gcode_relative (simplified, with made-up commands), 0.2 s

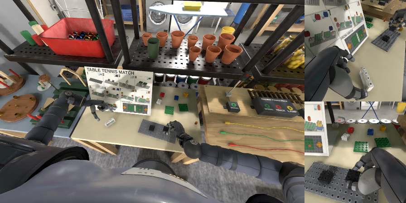R 370 -16 818, 9 59 -80, 99 -14 0, 15, tips 15 24 125, 15 64 125, 7 44 64, -10 41 57, -21 41 52. L 371 380 829, -41 -55 -73, -80 61 -1, 52, tips 15 -1 124, 15 -93 125, 6 -43 74, -10 -40 66, -21 -39 59. Camera 120 16 1455, 55 12 -83, 22 -98 0

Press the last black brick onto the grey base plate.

T1 G91 G1 X-2.5 Y5.7 Z-16.2 A-0.1 B0.0 C1.2 S0.3
T2 G91 G1 X0.0 Y0.0 Z0.0 A0.0 B0.0 C0.0 S52.1
